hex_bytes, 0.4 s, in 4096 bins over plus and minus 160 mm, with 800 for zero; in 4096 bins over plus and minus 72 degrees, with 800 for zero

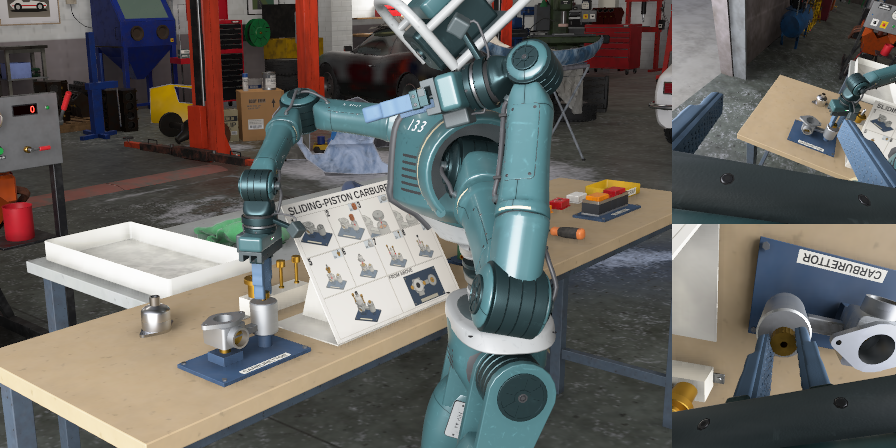R -154 538 1652, 0 100 1, -30 1 -95, 22. L 74 147 1244, -86 29 42, 46 7 89, 110. Base. Camera 659, -1 24 97, 100 2 0

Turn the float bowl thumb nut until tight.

800800800803802CEBD95800800800800800800000800800800
